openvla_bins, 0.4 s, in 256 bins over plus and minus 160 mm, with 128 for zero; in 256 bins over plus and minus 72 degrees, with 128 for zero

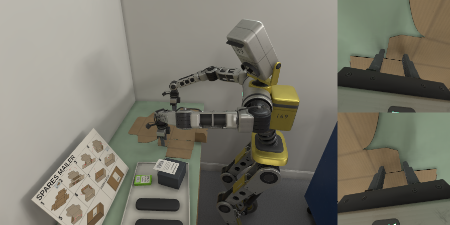R 46 -10 1620, 4 89 44, 20 -44 87, 45. L -29 181 1314, 8 81 58, 20 -59 78, 45. Base. Camera 1641, -5 -85 -52

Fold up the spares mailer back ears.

127 137 134 128 128 128 105 127 137 133 128 128 128 104 128 128 128
